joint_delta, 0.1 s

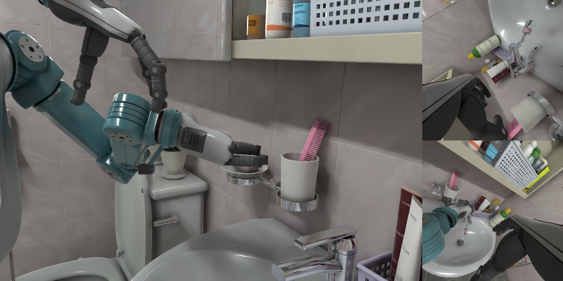R joints 126 3 -84 105 -98 98 -79, 405 64 331, 0 0 -100, 100 0 0, 96, tips 15 -12 123, 21 106 124, 4 106 125. L joints 37 31 -38 129 -21 -84 -29, 553 256 220, 62 76 -23, -77 64 3, 29, tips 16 -16 107, 16 -77 107, 6 -43 74. Torso joints 276. Camera 656 -357 389, -28 93 -23, 96 29 1

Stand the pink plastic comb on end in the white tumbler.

done
